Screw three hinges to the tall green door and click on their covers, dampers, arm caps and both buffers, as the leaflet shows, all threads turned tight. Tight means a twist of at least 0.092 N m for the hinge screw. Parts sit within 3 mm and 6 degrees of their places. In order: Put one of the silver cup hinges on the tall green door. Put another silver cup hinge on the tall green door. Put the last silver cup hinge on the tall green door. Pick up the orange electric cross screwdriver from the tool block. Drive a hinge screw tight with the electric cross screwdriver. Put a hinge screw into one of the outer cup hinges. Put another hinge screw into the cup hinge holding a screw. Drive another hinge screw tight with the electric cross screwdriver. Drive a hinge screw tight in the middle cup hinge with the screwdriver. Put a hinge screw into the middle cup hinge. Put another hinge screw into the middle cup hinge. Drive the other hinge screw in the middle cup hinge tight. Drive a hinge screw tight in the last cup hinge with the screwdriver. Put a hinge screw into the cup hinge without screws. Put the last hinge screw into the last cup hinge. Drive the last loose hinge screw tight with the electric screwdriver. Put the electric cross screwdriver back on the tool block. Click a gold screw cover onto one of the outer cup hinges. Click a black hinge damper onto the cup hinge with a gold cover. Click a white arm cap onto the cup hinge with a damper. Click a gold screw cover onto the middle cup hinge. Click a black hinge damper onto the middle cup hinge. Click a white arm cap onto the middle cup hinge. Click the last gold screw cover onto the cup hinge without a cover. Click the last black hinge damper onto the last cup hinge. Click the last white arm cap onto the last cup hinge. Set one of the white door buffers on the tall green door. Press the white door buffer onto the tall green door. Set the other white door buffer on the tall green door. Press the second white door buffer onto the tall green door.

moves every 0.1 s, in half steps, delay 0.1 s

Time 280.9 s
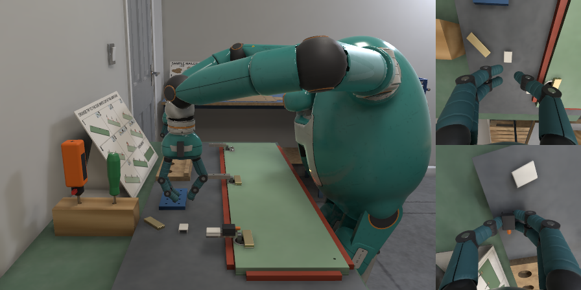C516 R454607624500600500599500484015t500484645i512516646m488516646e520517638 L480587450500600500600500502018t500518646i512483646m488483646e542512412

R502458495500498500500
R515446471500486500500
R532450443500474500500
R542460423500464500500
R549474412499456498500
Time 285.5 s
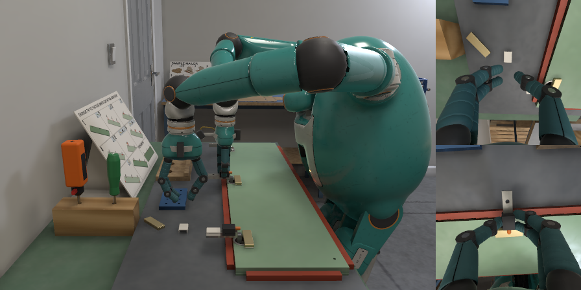C516 R504598520499600503497497600015t500484645i512516646m488516646e508508586 L480587450500600500600500502018t500518646i512483646m488483646e542512412

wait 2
Rt500521490i500483493m500483493
Rt500508497i500494498m500494498
Rt500499500i500501500m500501500
Rt500498500i500502500m500502500
R500498500t500498500i500503500m500503500
Rt500497500i500504500m500504500
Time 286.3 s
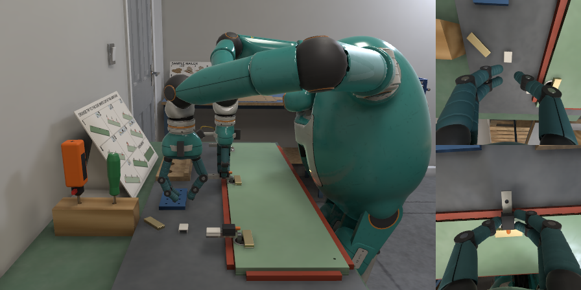C516 R504598520499600503497497600020t500480645i512518646m488518646e508508586 L480587450500600500600500502018t500518646i512483646m488483646e542512412

Rt500498499
hold
Rt500499500i500502500m500502500
Rt500499501
Rt500498501
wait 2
R500480500 L500502504
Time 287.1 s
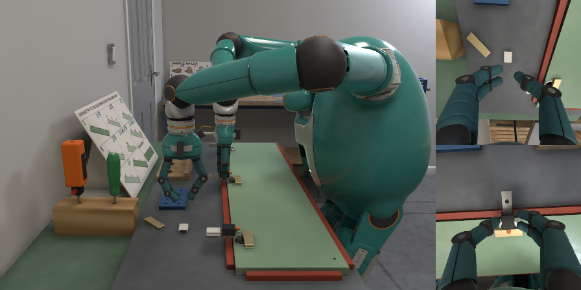C516 R504598520499600503497497600028t500477645i512522647m488522647e508508586 L480587450500600500600500502018t500518646i512483646m488483646e542512412

R500458504 L497508510
R495448527 L498532511
R494454553t500497500i500503500m500503500 L498556511
R490472583 L498556507e488520509
R488490600t500498500 L499540503
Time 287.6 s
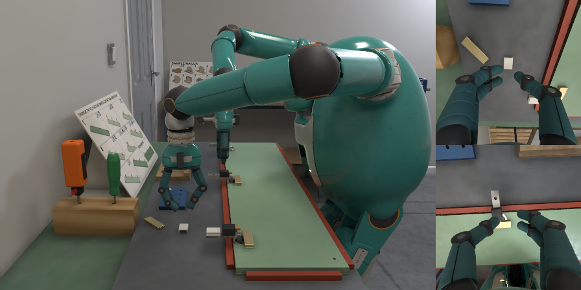C516 R503587528499600503497497600031t500475645i512523647m488523647e509501593 L479595453501600500600499502018t500518646i512483646m488483646e540515413

R487500609 L500520500
R489502610
R487500609e529488596
R487500609e534488594
R487500605e539494588
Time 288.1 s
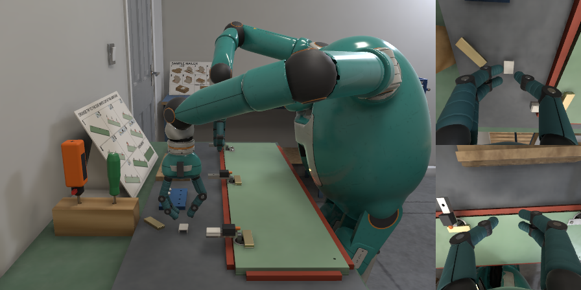C516 R500587558498600503497497600034t500474645i512525647m488525647e515498620 L479599453500600500600500502018t500518646i512483646m488483646e539517414

R489500598e542498580
R492498576e537498559
R495502551e525500538
R496502525e511500517
R498500507
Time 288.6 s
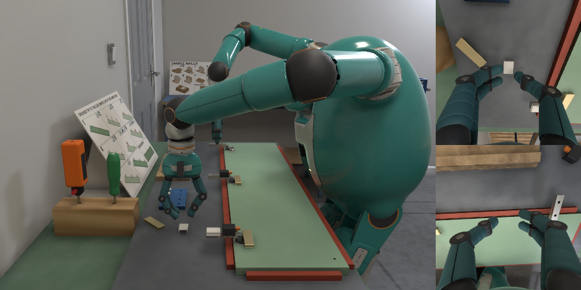C516 R498587579499600503497497600034t500474645i512525647m488525647e525497639 L479599453500600500600500502018t500518646i512483646m488483646e539517414

R500500500
hold
L500502500
L500518500
L501534502
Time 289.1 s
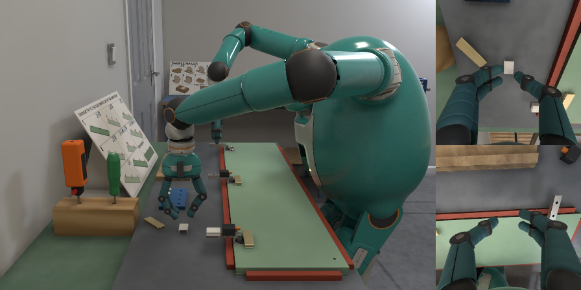C516 R498587579499600503497497600034t500474645i512525647m488525647e525497640 L479599453500600500600500502018t500518646i512483646m488483646e539517414

L503534501
L502524499
L500512500
hold
hold
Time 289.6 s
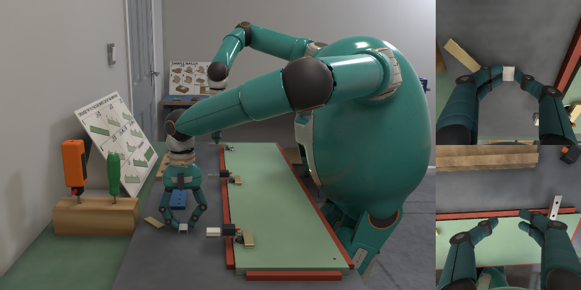C516 R498587579499600503497497600034t500474645i512525647m488525647e525497640 L479606453500600500600500502018t500518646i512483646m488483646e538520415

Lt500496500i500504500m500503500
Lt500495500i500505500m500504500
Lt500495500
Lt500499500i500501500m500504500
Lt500496498i500503499m500502499
Lt500495498i500504499m500503499
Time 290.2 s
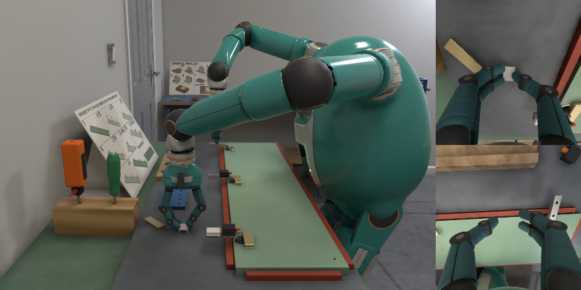C516 R498587579499600503497497600034t500474645i512525647m488525647e525497640 L479606453500600500600500502011t500515646i512486647m488486646e538520415

Lt500494498i500505499m500503499
Lt500495498i500505498m500503499
Lt500496498m500503499
Lt500495498i500504498m500503499
Lt500494498i500505499m500504499
L499498498i500505498m500505498
L499480498t500492497i500506498
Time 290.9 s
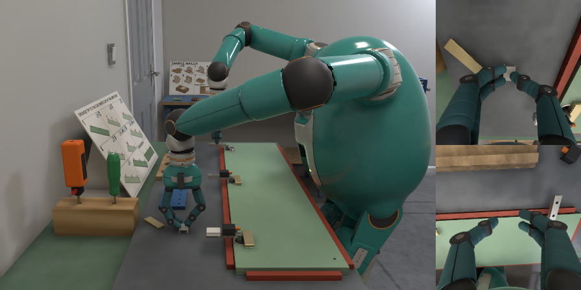C516 R498587579499600503497497600034t500474645i512525647m488525647e525497640 L479606453500600500600500502005t500511644i512489646m488488646e538520415

L500458504500496500500m500506498
L507442530500480500500t500491496i500507497
L516440556498462501500t500490496i500508497m500507498
L523452581498448501500t500489495m500508497
L526466599500436500500i500509496e472482527
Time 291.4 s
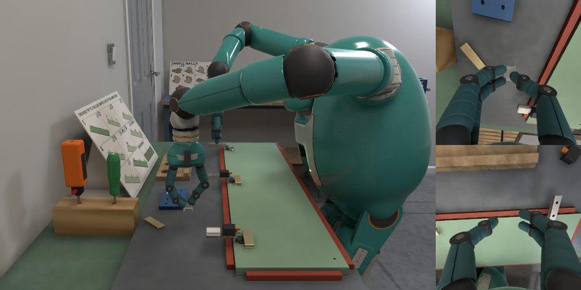C516 R498587579499600503497497600034t500474645i512525647m488525647e525497640 L482593461500600499598501522005t500511645i512489646m488489646e538515415

L528476605500430500500t500488494i500510496m500509496e463486537
L529482607500428500500e460492542
L530488606502428499500t500486493i500511495m500510495e458498547
L530488606502428499500
L530492606501428497500t500485492i500512495m500511495
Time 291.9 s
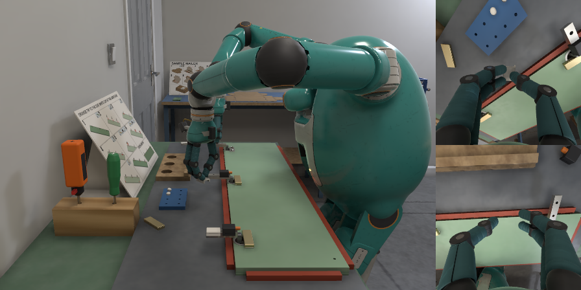C516 R498587579499600503497497600034t500474645i512525647m488525647e525497640 L490588490500600500564500577005t500511645i512489646m488489646e529512425

L529494607500426500500t500484492i500513494m500512495
L530500604500430500500t500483491i500514494
L526504595500436500500m500513494
L519514568502452499500
L509520537502472499500
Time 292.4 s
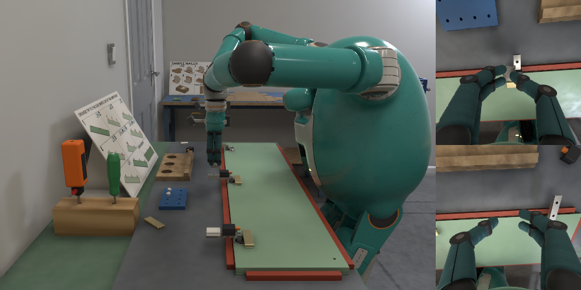C516 R498587579499600503497497600034t500474645i512525647m488525647e525497640 L499587517500600500507500600005t500511645i512489646m488489646e517514444

L506516515
Le498496505
hold
hold
L484504497499498503500
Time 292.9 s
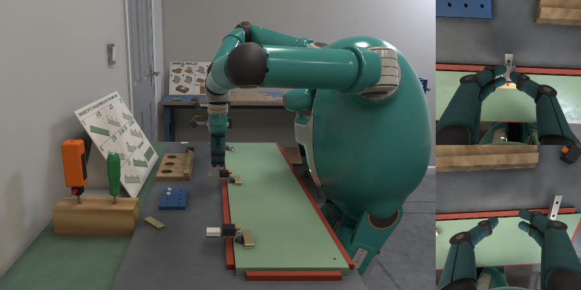C516 R498587579499600503497497600034t500474645i512525647m488525647e525497640 L500590520500600500499500600005t500511645i512489646m488489646e515515449

L473508495497496503500
L480512497
L494516500
L500516500501500502500
L500516500
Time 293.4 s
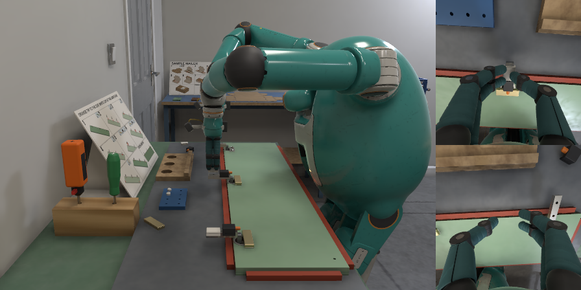C516 R498587579499600503497497600034t500474645i512525647m488525647e525497640 L496593520499600499497501600005t500511645i512489646m488489646e515516450

L500514500
L500512500
L500512500
L500514500
L499516498
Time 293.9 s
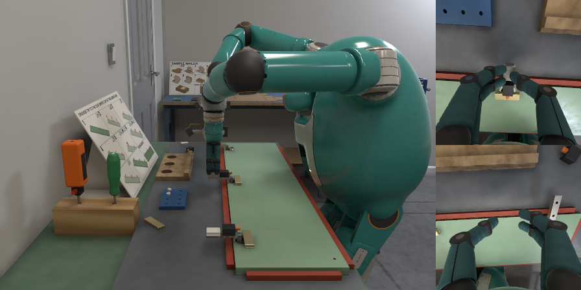C516 R498587579499600503497497600034t500474645i512525647m488525647e525497640 L496596520498600499497501600005t500511644i512489646m488489646e514518450

L499518498
L499518498
hold
L499512498
L499506498
L499500498
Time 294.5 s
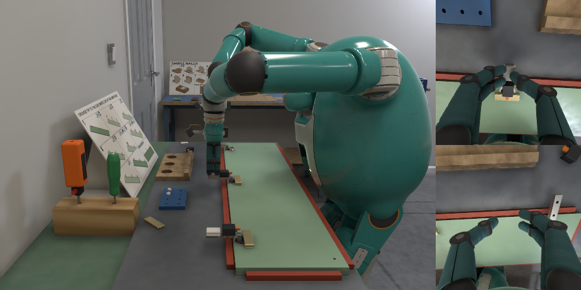C516 R498587579499600503497497600034t500474645i512525647m488525647e525497640 L496597520498600499497501600005t500511644i512489646m488489645e515519450

L497496499
hold
hold
hold
hold
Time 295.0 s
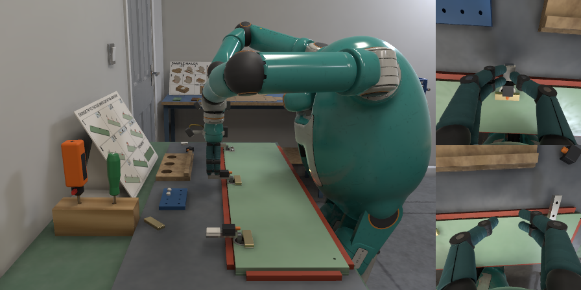C516 R498587579499600503497497600034t500474645i512525647m488525647e525497640 L496597520498600499497501600005t500511644i512489646m488489646e514519450

hold
Lt500488494i500509496m500509496
Lt500499499i500501499m500500499
Lt500507501i500494500m500495501
Lt500508501i500493500m500493501
L500498500t500508501i500493501
Lt500504501i500497501m500497501
Lt500501500
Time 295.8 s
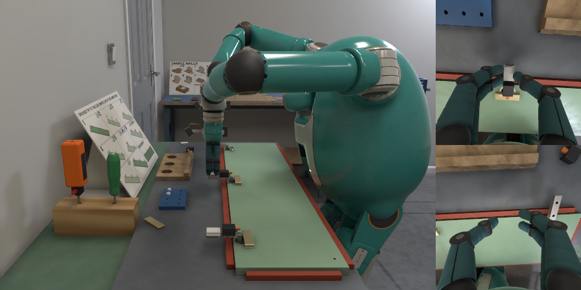C516 R498587579499600503497497600034t500474645i512525647m488525647e525497640 L496596520498600499497501600017t500518645i512483646m488483646e515518450

hold
hold
L499482498t500508500i500492500m500492500
L497464491500496500500t500517500i500483500m500483500
L479464461500486500500t500518500i500482500m500482500
L462476431499476498500
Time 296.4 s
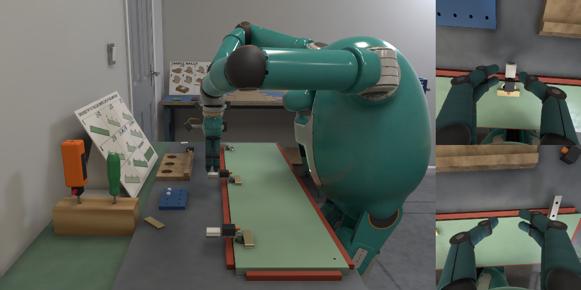C516 R498587579499600503497497600034t500474645i512525647m488525647e525497640 L495591518498600499494501600039t500529646i512473647m488473647e515516449

L453488413501472497500
L451496407502470499500
L448500406500468500500
L448502406500468500500e524494461
L448504406500468500500
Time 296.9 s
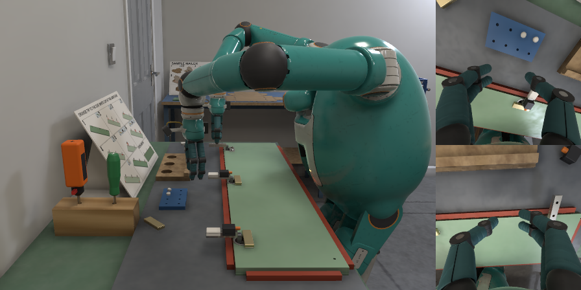C516 R498587579499600503497497600034t500474645i512525647m488525647e525497640 L481589494499600500467500594057t500538645i512464647m488464647e522514435

L448508406500468500500
L449512408500468500500
L450514410500468500500
L453518413500470500500
L458524422498474501500
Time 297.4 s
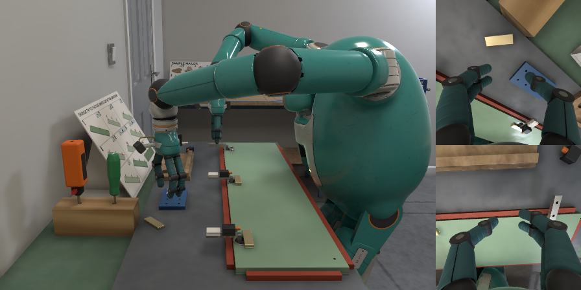C516 R498587579499600503497497600034t500474645i512525647m488525647e525497640 L467592469500600500440500580057t500538645i512464647m488464647e527516427

L472530446498482501500
L484532474500490500500
L495520491
L499506498
hold
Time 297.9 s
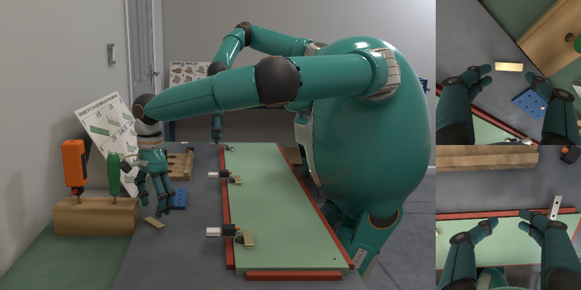C516 R498587579499600503497497600034t500474645i512525647m488525647e525497640 L461598459501600500431500572057t500538645i512464647m488464647e526520427

hold
L499522503498500501500
L499542503
L501540502
L500524500501502502500
L500512500
